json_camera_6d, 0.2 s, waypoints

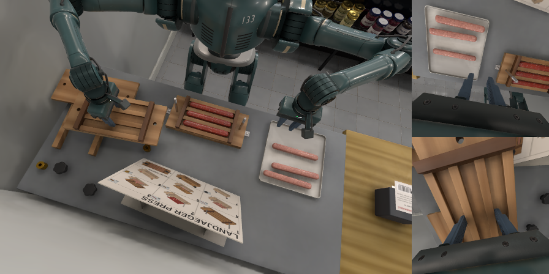R -316 -78 738, -5 36 93, -18 92 -36, 62. L 266 -40 708, -5 36 93, -95 -31 7, 30. Base. Camera 835, 6 -36 -93
{"right": {"position": [-0.316, -0.078, 0.738], "rotation": [0.982, 0.186, -0.015, -0.179, 0.915, -0.361], "gripper": 0.062}, "left": {"position": [0.266, -0.040, 0.708], "rotation": [-0.318, 0.880, -0.352, -0.947, -0.314, 0.070], "gripper": 0.030}, "base": [0.000, 0.000, 0.000]}

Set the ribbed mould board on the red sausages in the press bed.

{"right": {"position": [-0.265, -0.089, 0.728], "rotation": [0.982, 0.190, -0.021, -0.185, 0.916, -0.357], "gripper": 0.052}, "left": {"position": [0.266, -0.040, 0.708], "rotation": [-0.318, 0.880, -0.353, -0.947, -0.314, 0.069], "gripper": 0.030}, "base": [0.000, 0.000, 0.000]}
